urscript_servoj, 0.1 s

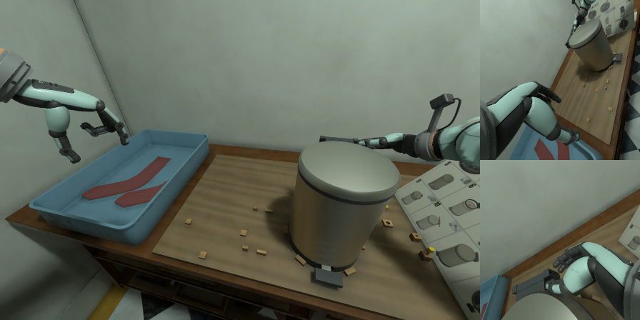R joints 93 72 -75 90 106 -36 114, 667 -159 1079, 23 92 -31, 82 -36 -46, 25, tips 13 19 105, 20 56 106, 5 56 105. L joints 69 121 -25 115 154 -86 25, 382 330 1184, 0 0 -100, -86 51 0, 41, tips 13 -3 104, 13 -76 106, 5 -37 62. Torso joints 194. Base. Camera 183 25 1332, 79 24 -56, 26 -96 -5
servoj([1.6303, 1.2511, -1.3024, 1.5778, 1.8451, -0.6201, 1.9913]) # right
rq_move(176) # right
set_thumb([0.013, 0.019, 0.105]) # right
set_index([0.020, 0.056, 0.106]) # right
set_middle([0.005, 0.056, 0.105]) # right
servoj([1.2007, 2.1160, -0.4355, 2.0125, 2.6925, -1.4926, 0.4397]) # left
rq_move(126) # left
set_thumb([0.013, -0.003, 0.104]) # left
set_index([0.013, -0.076, 0.106]) # left
set_middle([0.005, -0.037, 0.062]) # left
set_torso([0.194])
set_base([0.000, 0.000, 0.0000])

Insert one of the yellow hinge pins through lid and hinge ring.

servoj([1.6294, 1.2503, -1.3020, 1.5754, 1.8469, -0.6205, 1.9888]) # right
rq_move(183) # right
set_thumb([0.013, 0.022, 0.105]) # right
set_index([0.021, 0.057, 0.106]) # right
set_middle([0.005, 0.057, 0.105]) # right
servoj([1.1991, 2.1132, -0.4335, 2.0117, 2.6907, -1.4941, 0.4419]) # left
rq_move(127) # left
set_index([0.014, -0.076, 0.105]) # left
set_base([0.000, 0.000, -0.0002])
